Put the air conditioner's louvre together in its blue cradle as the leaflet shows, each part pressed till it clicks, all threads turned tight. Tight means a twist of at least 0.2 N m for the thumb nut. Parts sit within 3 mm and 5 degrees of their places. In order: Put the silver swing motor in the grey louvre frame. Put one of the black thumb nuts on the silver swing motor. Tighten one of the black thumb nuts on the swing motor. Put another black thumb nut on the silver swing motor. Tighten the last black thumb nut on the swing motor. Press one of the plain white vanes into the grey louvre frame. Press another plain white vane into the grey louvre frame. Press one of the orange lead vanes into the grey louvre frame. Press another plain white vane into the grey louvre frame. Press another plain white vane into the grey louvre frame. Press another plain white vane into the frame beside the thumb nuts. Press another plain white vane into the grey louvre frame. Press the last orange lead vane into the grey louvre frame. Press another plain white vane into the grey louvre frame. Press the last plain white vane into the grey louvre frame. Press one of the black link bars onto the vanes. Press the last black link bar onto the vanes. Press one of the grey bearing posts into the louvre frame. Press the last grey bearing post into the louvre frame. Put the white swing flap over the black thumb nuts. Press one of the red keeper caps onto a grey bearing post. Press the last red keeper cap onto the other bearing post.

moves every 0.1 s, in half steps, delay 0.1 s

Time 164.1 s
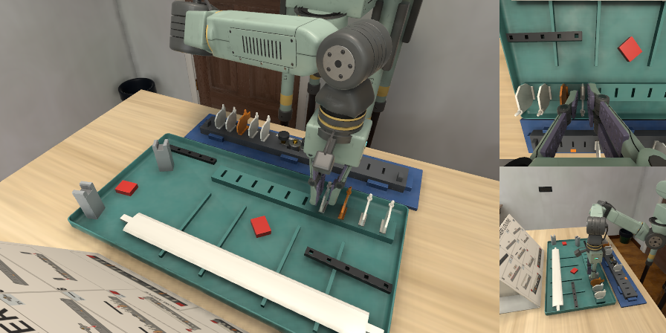C542 R532600343500600500411500546016e473551410

R500526500
R500514500
hold
hold
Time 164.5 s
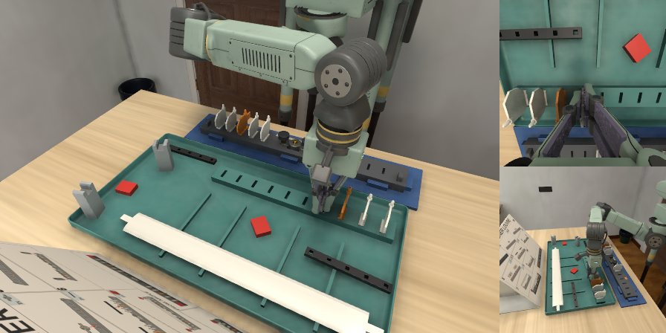C542 R532604343500600500411500545003e472553410

hold
hold
R500486500
R501472502
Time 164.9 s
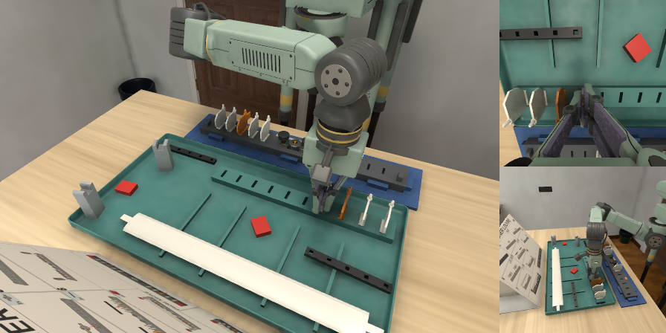C542 R532604343500600500411500545002e472553410

R506466511
R511468524e499492507
R521474548e493488520
R530478568e492482527
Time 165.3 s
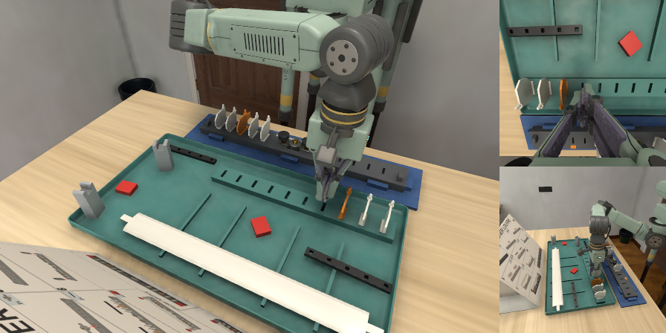C542 R534597348500600500411500545002e472550413

R537482582e491482530
R541488589
R539496586
R536502580
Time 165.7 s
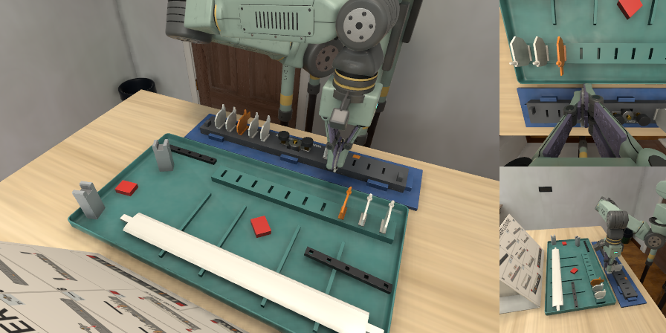C542 R541594364500600499411500545002e470547418

R528508560
R516512539
R509516516
R503516505
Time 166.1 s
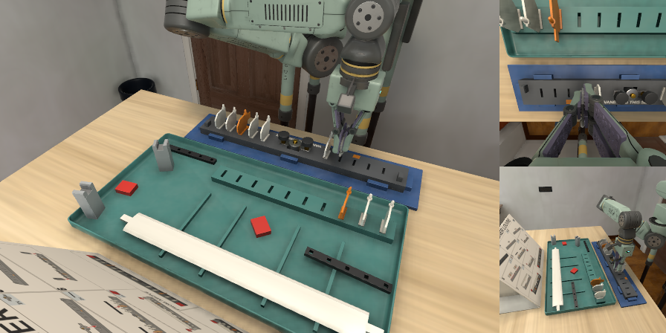C542 R546597375500600500411500545002e469546421

hold
hold
hold
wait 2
R499504498
